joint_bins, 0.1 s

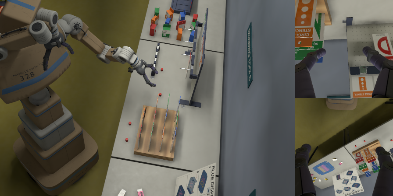R joints 156 -18 -124 50 62 108 -152, 253 49 538, 9 0 -100, 0 100 0, 126, tips 0 -74 146, 0 74 147. L joints 21 26 4 119 3 -102 -62, 474 488 236, 57 43 -70, -60 80 1, 74, tips 0 46 146, 0 -45 146. Torso joints 578. Base. Camera 1207 -453 1729, -37 45 -82, 70 71 7

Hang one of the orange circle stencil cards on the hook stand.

128 128 128 128 128 128 128 255 128 128 128 128 128 128 135 131 107 129 123 122 150 151 128 128 128 128 128 128 128 128 128 128
